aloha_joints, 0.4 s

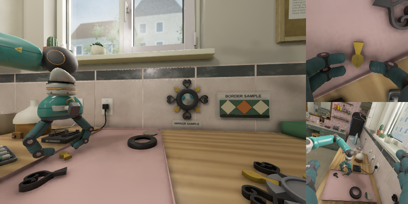R joints 83 61 17 94 130 -85 56, 427 -204 1333, 5 100 -7, 95 -2 32, 126, tips 0 -75 146, 12 74 147, -12 74 147. L joints 90 86 -63 121 -88 84 -153, 444 277 873, 4 0 -100, -87 50 -3, 35, tips 0 27 130, 12 -25 131, -12 -25 131. Torso joints 403. Base. Head 6 0. Camera 188 10 1003, 99 11 0, 11 -99 0
[1.563, 1.495, -1.101, 2.108, -1.535, 1.465, -2.663, 0.28, 0.000, 0.027, 0.130, 0.012, -0.025, 0.131, -0.012, -0.025, 0.131, 1.452, 1.072, 0.297, 1.644, 2.267, -1.488, 0.971, 1.00, 0.000, -0.075, 0.146, 0.012, 0.074, 0.147, -0.012, 0.074, 0.147, 0.403, 0.000, 0.000, 0.000, 0.111, -0.001]

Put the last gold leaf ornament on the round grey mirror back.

[1.545, 1.481, -1.111, 2.093, -1.544, 1.455, -2.664, 0.18, 0.000, 0.023, 0.130, 0.012, -0.017, 0.131, -0.012, -0.017, 0.131, 1.452, 1.072, 0.297, 1.644, 2.267, -1.488, 0.971, 1.00, 0.000, -0.075, 0.146, 0.012, 0.074, 0.147, -0.012, 0.074, 0.147, 0.403, 0.000, 0.000, 0.000, 0.111, -0.001]
